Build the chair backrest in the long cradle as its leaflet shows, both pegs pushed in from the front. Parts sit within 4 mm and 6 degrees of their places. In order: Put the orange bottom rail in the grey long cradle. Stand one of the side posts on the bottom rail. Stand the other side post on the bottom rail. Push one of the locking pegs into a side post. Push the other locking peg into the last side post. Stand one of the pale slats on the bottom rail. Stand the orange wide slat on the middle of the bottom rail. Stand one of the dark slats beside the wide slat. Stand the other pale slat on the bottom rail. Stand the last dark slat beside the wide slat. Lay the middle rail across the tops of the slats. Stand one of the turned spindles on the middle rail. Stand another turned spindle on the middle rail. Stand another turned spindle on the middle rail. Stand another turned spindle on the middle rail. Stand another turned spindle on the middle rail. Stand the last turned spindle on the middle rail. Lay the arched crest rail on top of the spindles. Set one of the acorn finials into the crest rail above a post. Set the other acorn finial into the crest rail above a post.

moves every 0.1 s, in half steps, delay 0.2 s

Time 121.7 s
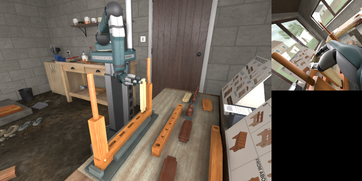C520 R508543406589500454454499411015t517527624i516568625m506546563e472459460

hold
hold
hold
R500500500
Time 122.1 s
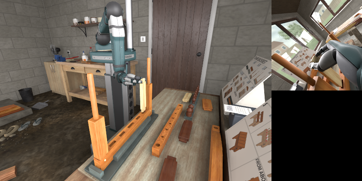C520 R507543406589498454454500411015t517527624i516568625m506546563e472459460

R500502500
R500504500
R502506500500500498500
R500510500t500522493
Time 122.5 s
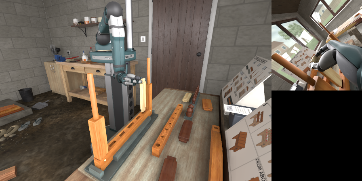C520 R507543405589499454454500411015t517527624i516568625m506546563e472459460

R500516500
hold
R500508502
hold
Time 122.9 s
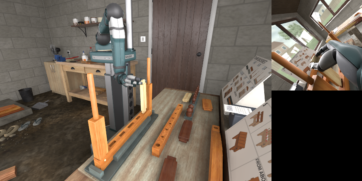C520 R508545405589497454454500411015t517527624i516568625m506546563e472461459

hold
R500496500
R500488500
R500488500
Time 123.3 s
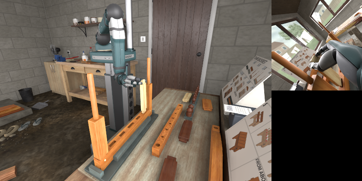C520 R507545406589497454454500411015t517527624i516568625m506546563e472461460

hold
hold
hold
R500498500
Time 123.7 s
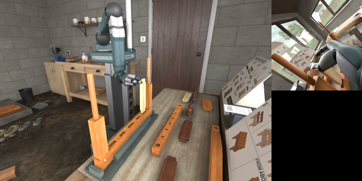C520 R508543406589498454454500411015t515527624i516568625m506546563e472459460

R500498500502500498500
R500498500504500499500
R500498500504500499500
R500498500504500499500
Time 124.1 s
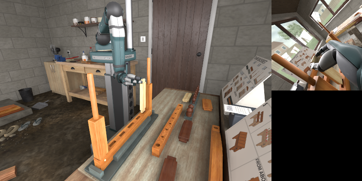C520 R508543405589498454454502411015t515527624i516568625m506546563e472459460

R498498500504500499500t503522493
hold
hold
hold
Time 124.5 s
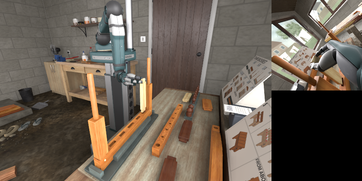C520 R507543405589498454454504411015t515527624i516568625m506546563e472457461

R500500500500500498500
R500502502
R500504502
R500504500502500498500
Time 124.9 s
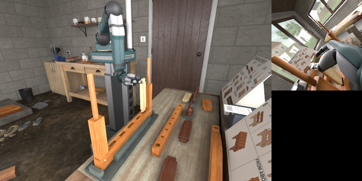C520 R507543405589498454454505411015t515527624i516568625m506546563e472458461

R500510500
R500514502500500500500
R500512502
R500508500
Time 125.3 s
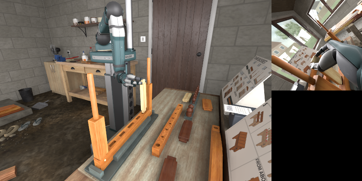C520 R507545406589497454454506411015t516527624i516568625m506546563e472459460

hold
hold
R500496500
R500486500
R500486500
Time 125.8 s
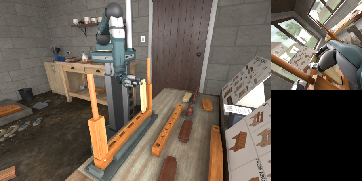C520 R508545406589497454454505411015t517527624i517568625m506546563e472459460

hold
Rt503523493
hold
hold
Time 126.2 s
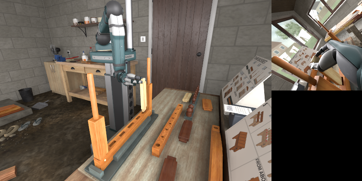C520 R508543406589498454454506411015t516527624i516568625m506546563e472457461

R498500500498500500500
hold
R500500500498500502500
R500500500496500501500
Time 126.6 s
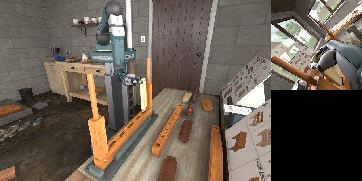C520 R507543405589497454454505411015t516527624i516568625m506546563e472458461

hold
hold
hold
hold
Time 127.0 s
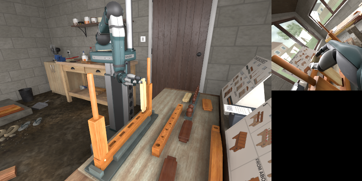C520 R507543405589497454454503411015t516527624i516568625m506546563e472459460

R500502500500500502500
hold
R500504500500500502500
R500510500
R500516502
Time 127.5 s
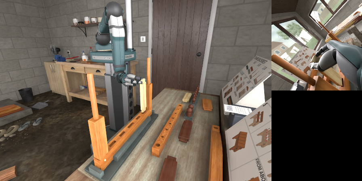C520 R507544405589498454454502411015t516527624i516568625m506546563e472459460

hold
R500504500
R500504500
hold
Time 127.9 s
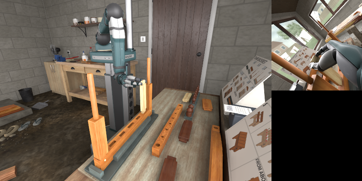C520 R507546405589498454454502411015t517527624i516568625m506546563e472461460

hold
R500506502
R500508500
hold
hold
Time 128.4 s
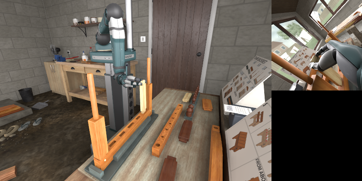C520 R507546405589498454454502411015t517527624i516568625m506546563e472462459

R502500502
hold
R504502503
R506512503499498504500
R508520501499498506500t501518495i501483495
R508516501t500506499i500494499
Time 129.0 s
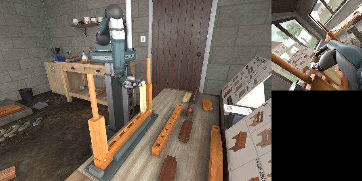C520 R507547405589498454454502411015t517527624i516568625m506546563e473463459

R504506501500500502500t500499500i500501500
Rt500497500i501503500
Rt500495500i501505500
Rt499491500i500508500m500499505
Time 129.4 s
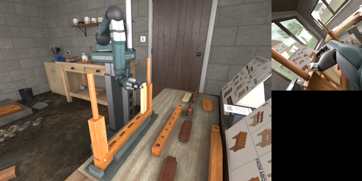C520 R508550405589500454454500411017t517525625i516569626m506546563e473464459

Rt498491500i499508500m500498507
R500500500500500500500t498495500i498507500m500498507
Ri499501500m500499506
Ri500498500m500500505
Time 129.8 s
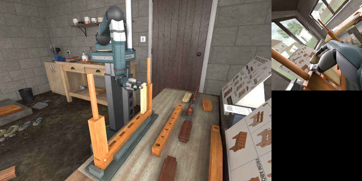C520 R508550405589501454454500411028t517518625i516577626m506544568e473464459

Rt497500500i500497500
hold
Rt496500500
hold
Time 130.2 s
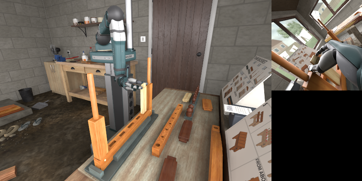C520 R509550405589501454454500411028t517518625i515577626m506543574e473464459

R493498505
R474490515500504500500
R462472525497504506500t497499500
R471440535492502517500t501500500
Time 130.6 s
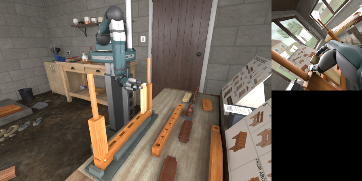C520 R508549406589501454454501411027t514518625i515576626m506544574e472463459

R491412539486498528500t502491500i500509500
R515396540480494542500t502490500i500510500
R531396538478490548500
R536404535478490544500t500495500
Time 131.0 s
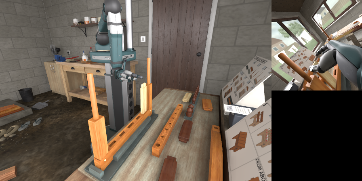C520 R503536413587512453454487412033t515514625i515580626m506544574e469445466

R530420530481490536500
R523442523484492526500
R516464514490494517500
R509484505
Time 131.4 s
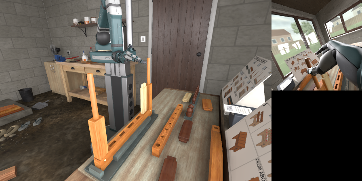C520 R509518420584531455468462413043t515507625i515586626m506544574e466427481

hold
R502500500500500500500
hold
hold
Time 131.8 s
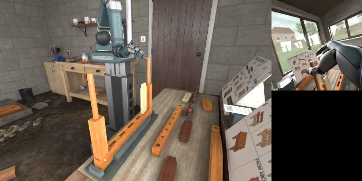C520 R511515422583534456472458414043t515507625i515586626m506544574e465425483

B500500498
B500500491
B500500479
R496500499 B500500465
B500500454
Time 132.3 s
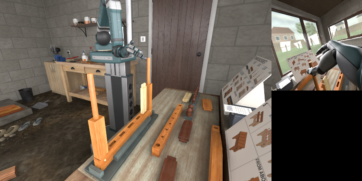C520 R507515420582534454469458415043t515507625i515586626m506544574e463425483

B500500444
B500500436
R498500500 B500500428
B501500424
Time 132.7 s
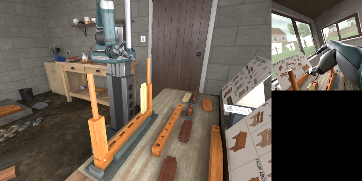C520 R486515412573534441456458421043t515507625i515586626m506544574e453425481

B501500422
B500500422
B500500424
B501500429
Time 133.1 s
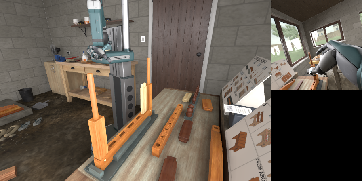C520 R454515406558534426439458433043t515507625i515586626m506544574e438425481

B501500435
B501500443
B500500453
R502498500 B500500464
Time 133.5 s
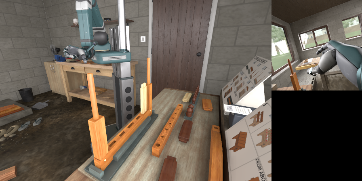C520 R427515407542534416427458446043t515507625i515586626m506544574e426425483

B500500476
R502500500 B500500489
B493500498
R502500500 B479500501
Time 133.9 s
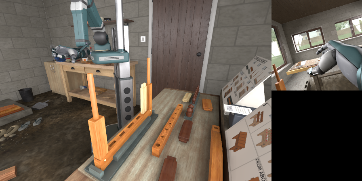C520 R417515408536534413423458452043t515507625i515586626m506544574e421425485

B465500502
B457500504
B459500505
B471500504
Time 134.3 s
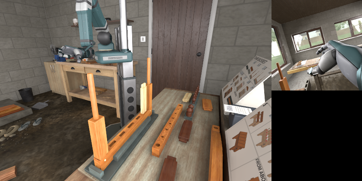C520 R428515413535534413423458452043t515507625i515586626m506544574e433425489

B487500504
B498500509
B502500518
B501500530
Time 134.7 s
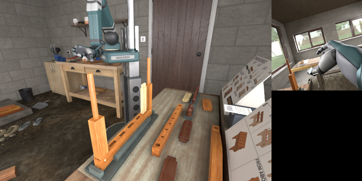C520 R438515415537534414424458451043t515507625i515586626m506544574e441425492

B500500542
R504500501 B500500554
B500500563
R500500500500500500500 B500500570
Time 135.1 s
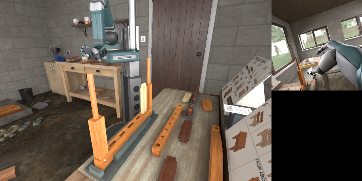C520 R454515413547534419430458442043t515507625i515586626m506544574e448425489

R502498500 B500500575
B500500578
B499500578
B499500576
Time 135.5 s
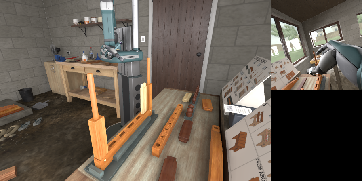C520 R485515414564534431445458428043t515507625i515586626m506544574e463425487

R500500502 B499500571
B500500565
B500500556
B500500546
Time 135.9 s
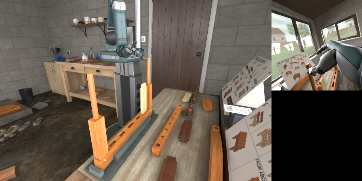C520 R514515421577534446461458418043t515507625i515586626m506544574e476425488

B500500534
R498500500 B500500522
hold
hold
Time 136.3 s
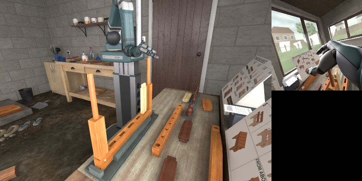C520 R528515428582534455470458414043t515507625i515586626m506544574e483425490

R498500500
hold
hold
hold
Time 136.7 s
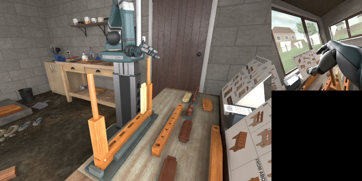C520 R528515427582534454470458414043t515507625i515586626m506544574e483425490

R522514505501496510500
R547530510503490521500
R575548516504482533500
R592562520505476541500
R602568523504474545500
